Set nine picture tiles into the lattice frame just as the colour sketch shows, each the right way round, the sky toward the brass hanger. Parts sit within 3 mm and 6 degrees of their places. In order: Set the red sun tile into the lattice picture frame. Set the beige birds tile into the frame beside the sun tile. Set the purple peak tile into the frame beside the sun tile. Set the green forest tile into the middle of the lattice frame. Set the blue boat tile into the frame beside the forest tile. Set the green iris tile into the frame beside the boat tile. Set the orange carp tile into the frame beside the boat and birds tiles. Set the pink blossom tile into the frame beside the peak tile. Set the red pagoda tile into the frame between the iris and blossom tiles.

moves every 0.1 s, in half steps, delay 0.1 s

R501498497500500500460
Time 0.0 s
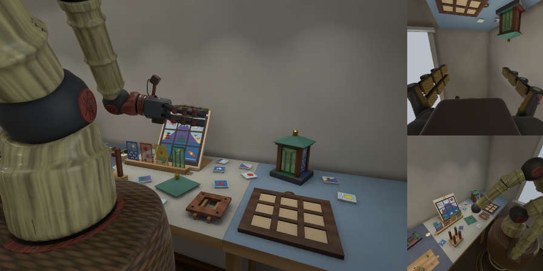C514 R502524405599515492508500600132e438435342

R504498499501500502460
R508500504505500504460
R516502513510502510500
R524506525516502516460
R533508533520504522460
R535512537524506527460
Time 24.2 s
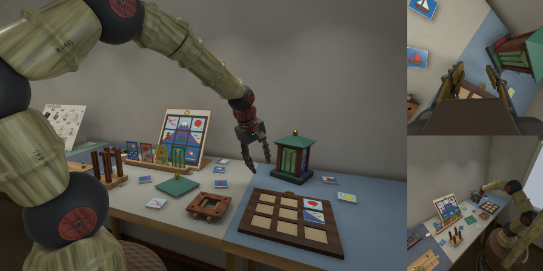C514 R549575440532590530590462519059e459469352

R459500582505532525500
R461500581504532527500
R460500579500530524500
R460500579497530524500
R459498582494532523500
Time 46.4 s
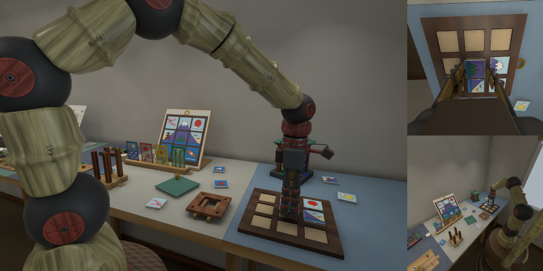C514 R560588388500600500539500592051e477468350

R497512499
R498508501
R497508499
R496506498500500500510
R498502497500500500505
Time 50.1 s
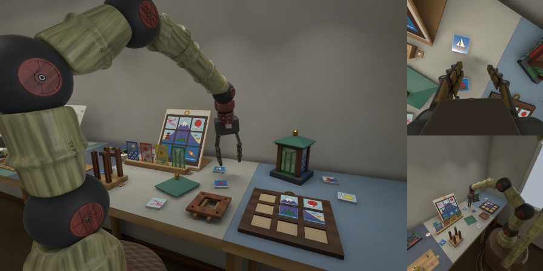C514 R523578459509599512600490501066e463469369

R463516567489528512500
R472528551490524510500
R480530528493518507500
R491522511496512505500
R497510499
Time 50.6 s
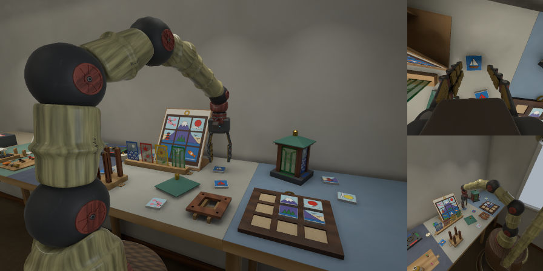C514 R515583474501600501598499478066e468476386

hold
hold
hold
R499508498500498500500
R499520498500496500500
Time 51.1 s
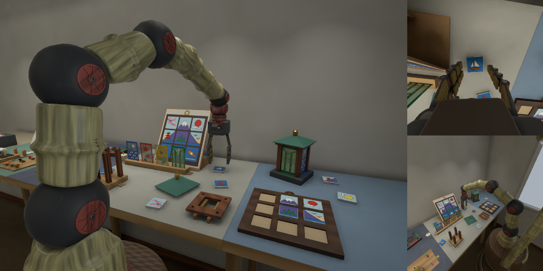C514 R515585474500600500597500476066e468477387

R499530498500496500500
R500528500500496500476
R499524498
R499518498
R499510498
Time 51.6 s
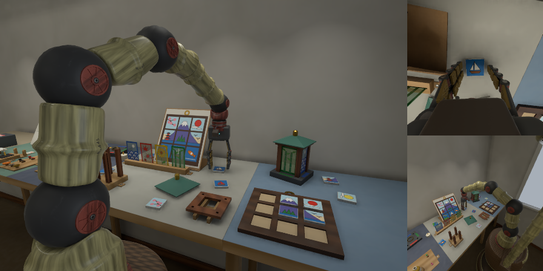C514 R515592474500600500598500479066e469480389

hold
hold
hold
hold
hold
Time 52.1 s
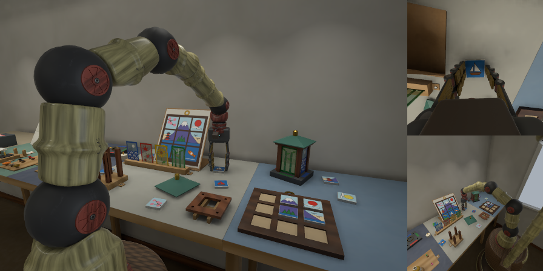C514 R515594474500600500598500479051e470480389

hold
hold
R499496496
hold
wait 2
R499486498
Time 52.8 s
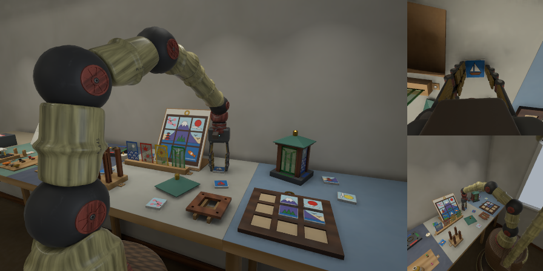C514 R515593474500600500598500479051e470480389

R501472497502500499500
R503448493511500495500
R507430485519502489500
R514422461526504485500
R524430432529504482500
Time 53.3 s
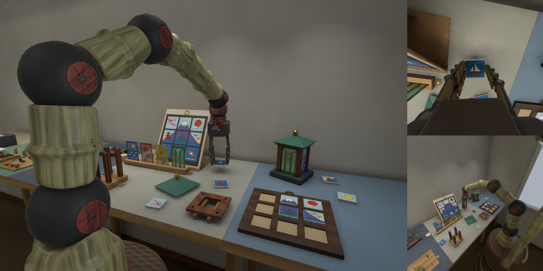C514 R516583472505600509597497478051e466475383

R535456410531504478500
R540478400530506477500
R542498396525506476500
R543500393520506476500
R542502391512506479500
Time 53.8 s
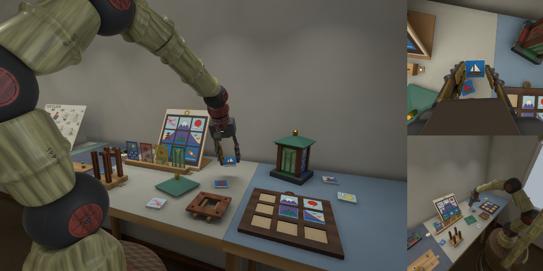C514 R525576449524591533595485472051e454465354

R542502391506508484500
R542502391498508489500
R543504390494510495500
R543502390489510498500
R542502388486510500500
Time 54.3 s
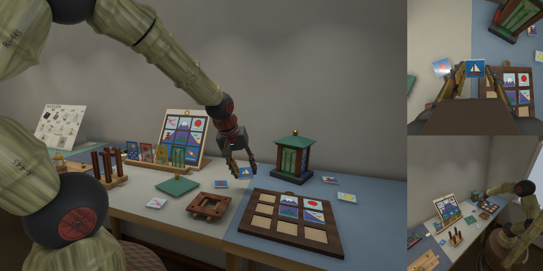C514 R535578422535587534591477465051e445463339

R541502387482508505500e500498493
R541502387479508512500e511498502
R541504387475508520500e530498511
R542504388474508525500
R540508390473506531500
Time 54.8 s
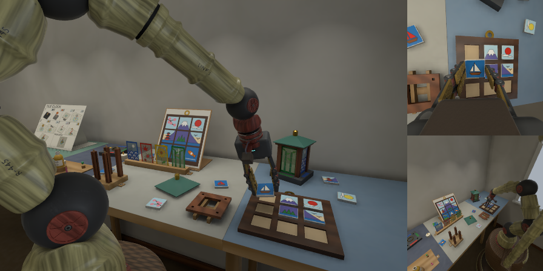C514 R545579395528594518591480463051e446463336

R538512393476506531500
R531524408480506531500
R523532428485504527500
R512532458489502520500
R505524482494500512500
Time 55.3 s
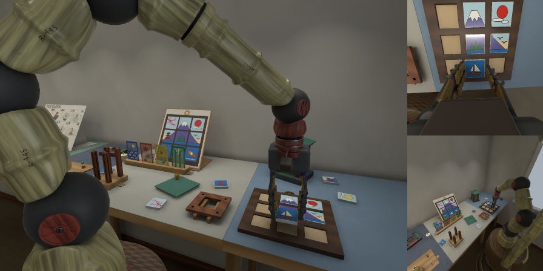C514 R553585373503600502592498462051e463463341

R497512495496500505500
R497502499
hold
hold
hold
R498504501500502500500
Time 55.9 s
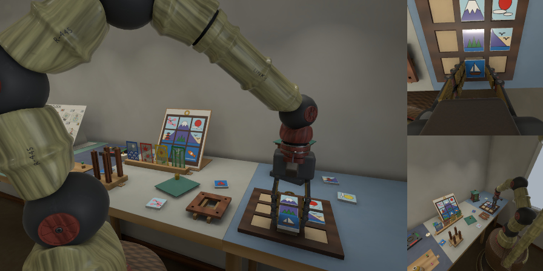C514 R553588372500600500592500462051e468465342

R495510503
R495514503
R498510501
R499508498
R499506498502500499510
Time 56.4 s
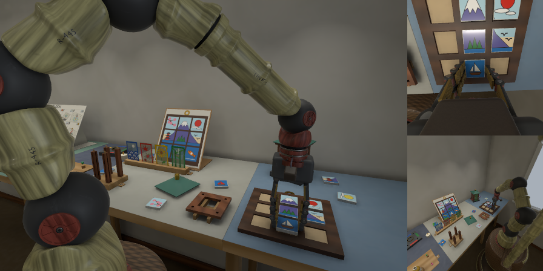C514 R553591373500600500592500461051e469466343

R497502499500500500505
R497500499
hold
hold
hold
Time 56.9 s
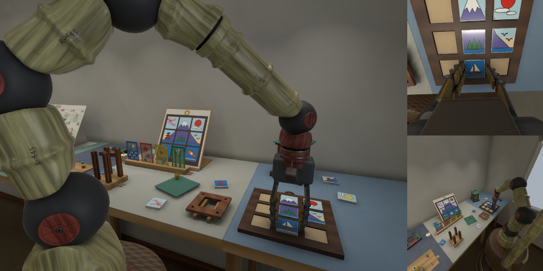C514 R553591373499600500592500461056e470466343

hold
hold
R497488499
R496478498
R499478498
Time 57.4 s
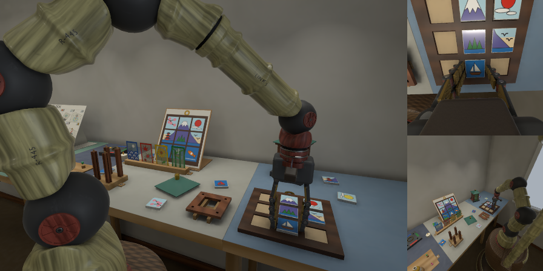C514 R553590373499600500592500461056e470466343

Re507480503
R499496498
hold
R497496499502500499510
R497470499
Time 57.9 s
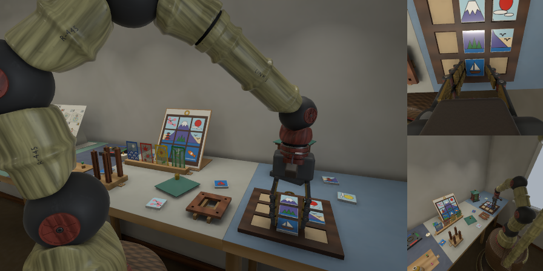C514 R553589373499600500592500461056e470464343

R496436498
R496402498
R493386497
R493378497
R492376498
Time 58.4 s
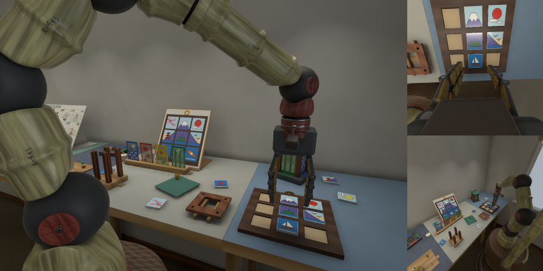C514 R553570372500600501592500461066e463459341

R486376497
R483376497
R478376496498502501500
R474378494
R463382492
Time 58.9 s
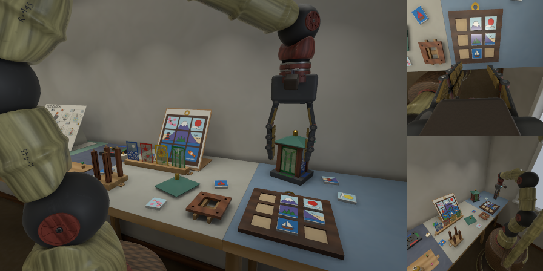C514 R549539372500600500592500460066e453453337

R452386490
R430404487
R409430485
R390460496501502502500
R383480513501504502500
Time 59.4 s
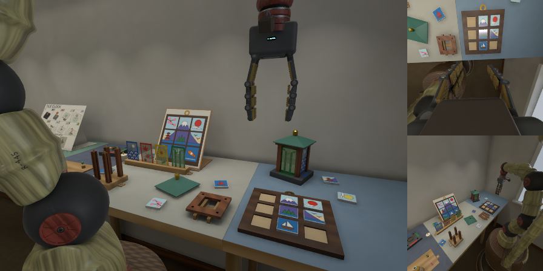C514 R534517369501600500592499460066e438450332

R384494536
R500498500500500500500
hold
R499500498
hold
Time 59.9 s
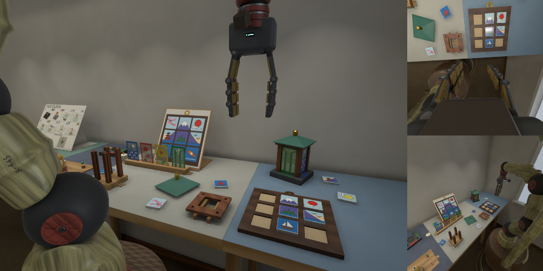C514 R526516371500600500591500459066e430450328

hold
hold
R501498509
R500502522
R500508546
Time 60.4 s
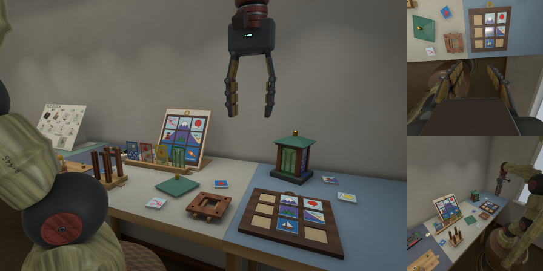C514 R525516372501600500591499459066e429450328

R498514567500502500500
R492520591
R486524602503502501500
R476526606503502501500
R467524608
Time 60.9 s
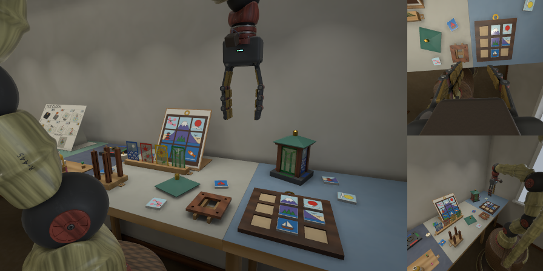C514 R524521392501600500590499457066e437450331

R458524604504502499500
R451522602508502497500
R443520597516502491500
R435518596524502486500
R429516590532502483500
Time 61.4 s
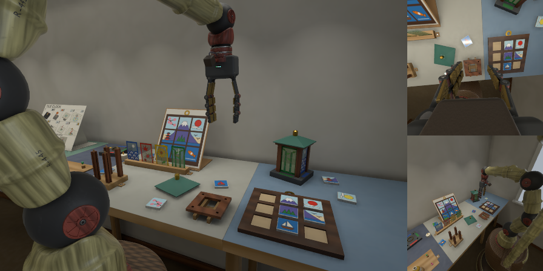C514 R513528418505600505590498456066e442450336

R424516587535502483500
R420514584537502487500
R419516583538500491500
R417514581540500494500
R416514580540498499500
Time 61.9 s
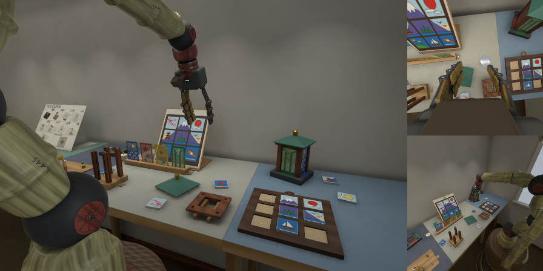C514 R493533440518593532588499453066e436452326

R416514580540498502500
R416514580538498503500
R416516580536498507500
R416514580533496509500
R416514580522496511500
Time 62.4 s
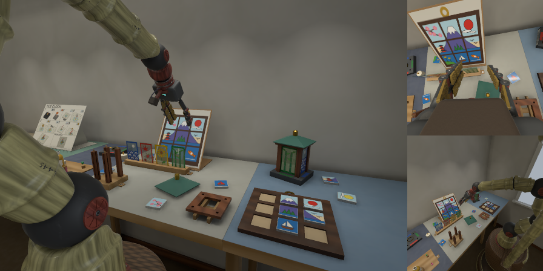C514 R472537461517580558588514455066e436455322

R416516580512496514500
R418516581501496516500
R419518580494496516500
R419516580487496516500e506510600
R418518578480498514500
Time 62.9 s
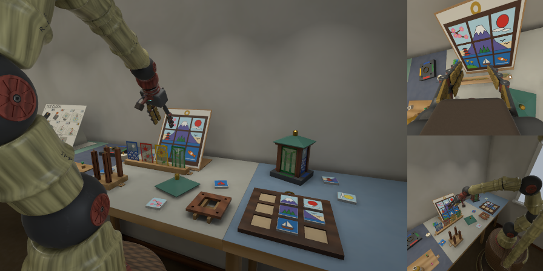C514 R452543481507579561587525458066e439456337

R420518577473498514500
R421518579468498510500
R429522576467500508500
R432524571467500506500
R439526566469502504500
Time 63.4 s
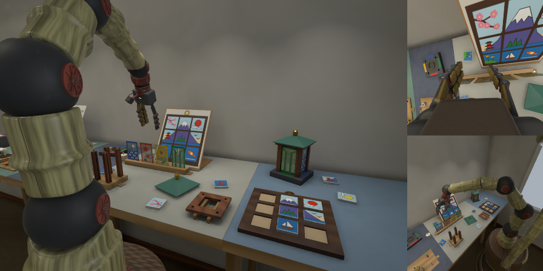C514 R432549501500592538585520452066e438460368

R443528566468502503500
R453538566470500502500
R465552565474500501500
R480566560477502499500
R501580548480502499500
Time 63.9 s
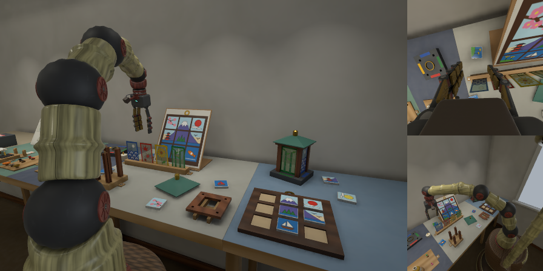C514 R419559518499599512584507447066e432475402

R521592537484500499500
R527592525490500500500
R519578514494500499500
R511554505
R504534499500500500500
